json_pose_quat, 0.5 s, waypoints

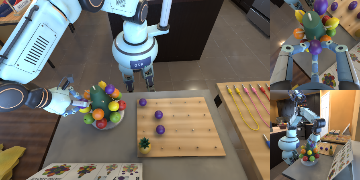R 388 -345 982, -31 37 -87, 95 7 -31, 35, tips 0 -25 146, 23 13 146, -22 12 146. Base. Camera 721 -166 1426, -60 10 -80, 25 97 -7
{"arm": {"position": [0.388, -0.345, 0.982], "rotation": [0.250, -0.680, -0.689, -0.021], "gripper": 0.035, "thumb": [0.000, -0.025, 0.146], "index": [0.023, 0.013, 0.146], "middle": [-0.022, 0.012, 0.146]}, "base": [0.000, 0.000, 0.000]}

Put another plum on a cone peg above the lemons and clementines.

{"arm": {"position": [0.382, -0.338, 0.973], "gripper": 0.020, "thumb": [0.000, -0.010, 0.139], "index": [0.002, 0.002, 0.135], "middle": [-0.003, 0.001, 0.136]}}
